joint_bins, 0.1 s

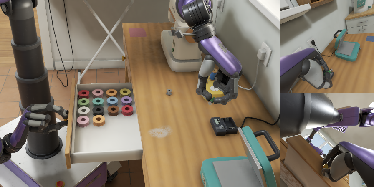R joints 18 24 -114 64 -130 -103 138, 287 -52 29, 73 68 3, -14 11 98, 16, tips 26 59 217, 42 100 219, 11 101 219, -17 75 98, -38 74 89. L joints 63 40 -72 99 39 -69 75, 848 223 253, 1 -20 -98, -99 -17 3, 0, tips 27 -65 195, 31 -98 198, 12 -79 110, -17 -75 98, -39 -74 89. Torso joints 543. Camera 1220 -735 996, -48 65 -59, 78 62 4

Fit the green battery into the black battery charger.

128 128 128 129 128 128 128 2 128 128 128 128 128 128 128 128 128 128 128 128 128 128 128 126 125 130 124 120 117 148 0 128 128 128 128 128 128 128 128 128 128 128 128 128 128 128 127
